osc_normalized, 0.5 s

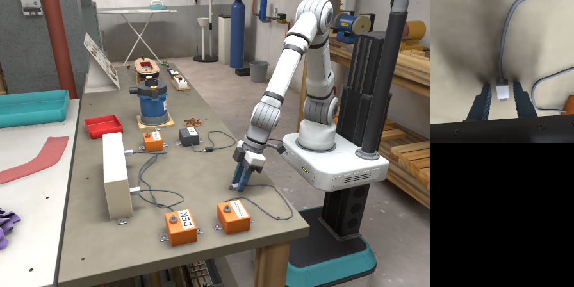R 516 267 837, 34 -1 -94, 3 100 0, 32. Base. Camera 859 1077 1414, -28 -85 -45, -95 32 0

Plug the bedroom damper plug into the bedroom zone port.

[-0.001, 0.000, -0.004, 0.000, 0.000, 0.000, 0.98, 0.000, 0.000, 0.000]
